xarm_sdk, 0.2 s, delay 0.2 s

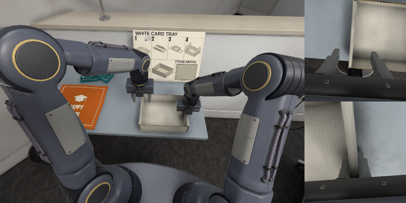R 467 -90 19, 0 0 -100, 14 -99 0, 9. L 429 134 155, 0 0 -100, 14 -99 0, 60. Base. Camera 45 13 694, 58 11 -81, 18 -98 0
right.set_servo_cartesian([466.8, -89.6, 18.5, 179.8, -0.1, 8.0])
right.set_gripper_position(72)
left.set_servo_cartesian([429.5, 134.2, 155.4, 179.7, 0.1, 8.2])
left.set_gripper_position(460)
base.move(0.0, 0.0, 0.0)

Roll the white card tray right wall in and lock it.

right.set_servo_cartesian([475.1, -127.0, 19.2, 179.7, 0.0, 7.8])
right.set_gripper_position(62)
left.set_servo_cartesian([419.3, 177.6, 171.5, 179.9, 0.2, 8.1])
